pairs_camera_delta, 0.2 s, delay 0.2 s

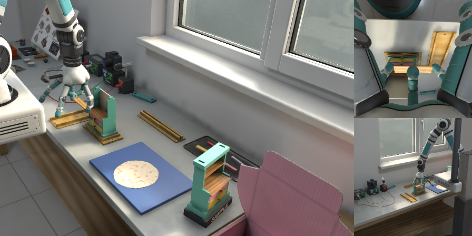R -361 -50 1238, -7 87 48, 22 -45 86, 118, tips 0 -122 126, 110 -35 131, 36 45 147, 13 -17 94, -53 -20 148. Base. Camera 1461, 7 -88 -47

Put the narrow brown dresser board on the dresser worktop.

position x=+47 y=+4 z=-13 rotation rx=-0.2 ry=+1.3 rz=+0.7 grip=-15 thumb thumb_x=+0 thumb_y=-1 thumb_z=-1 index index_x=+2 index_y=-1 index_z=-1 middle middle_x=-13 middle_y=-12 middle_z=-2 ring ring_x=+0 ring_y=+0 ring_z=+0 little little_x=+15 little_y=+8 little_z=-2 | base forward=+0 left=+0 turn_left=+0.0
